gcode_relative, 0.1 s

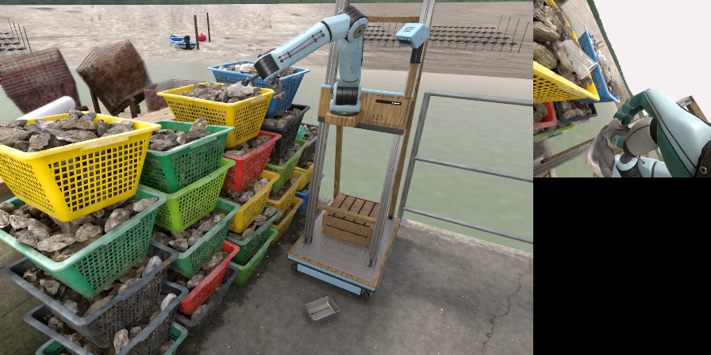R 565 -276 1266, -69 2 -72, -56 -64 52, 20, tips 16 29 124, 24 63 125, 6 64 126, -10 43 56, -22 42 51. Camera 1811 418 1556, -76 -45 -47, -51 86 -1

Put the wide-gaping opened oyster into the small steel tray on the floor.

G91 G1 X0.3 Y14.2 Z-18.6 A-0.5 B-0.1 C-2.0 S5.1
